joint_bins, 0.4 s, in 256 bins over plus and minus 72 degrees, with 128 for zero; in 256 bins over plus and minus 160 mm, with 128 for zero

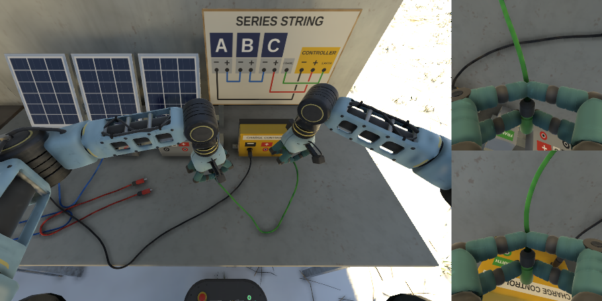R joints 70 50 -72 108 74 -92 -56, 477 -196 999, 9 1 -100, -36 93 -3, 0, tips 19 -5 107, 19 5 107, -19 12 107, -19 -12 107. L joints 77 29 -83 110 76 -91 14, 419 40 997, 7 -5 -100, -42 91 -8, 0, tips 19 5 106, 19 -4 106, -19 -12 107, -19 12 108. Torso joints 765. Base. Head 0 51. Camera 130 -1 1460, 63 0 -78, 0 -100 0

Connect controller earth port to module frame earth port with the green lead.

119 123 125 113 124 133 144 0 128 128 128 128 128 128 128 128 128 128 128 128 124 119 122 96 128 136 78 0 128 128 128 128 128 128 128 128 128 128 128 128 128 128 128 128 128 128
